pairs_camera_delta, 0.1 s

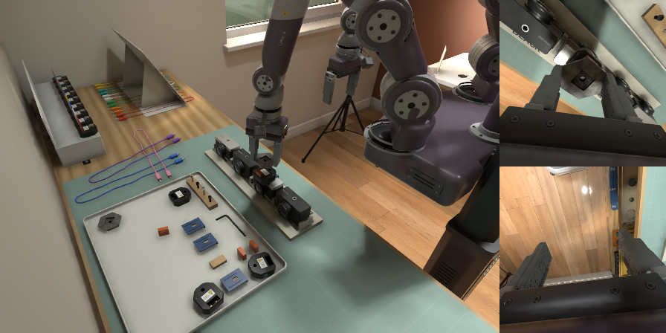R 280 -224 990, 0 79 62, -82 35 -45, 94. L 42 -24 847, -1 79 62, -91 -26 32, 55. Base. Camera 657, 0 -79 -62

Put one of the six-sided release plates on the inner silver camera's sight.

R: position x=+0 y=+0 z=+0 | L: position x=+12 y=-1 z=+22 rotation rx=+0.4 ry=+0.5 rz=-0.1 grip=-10 | base forward=+0 left=+0 turn_left=+0.0
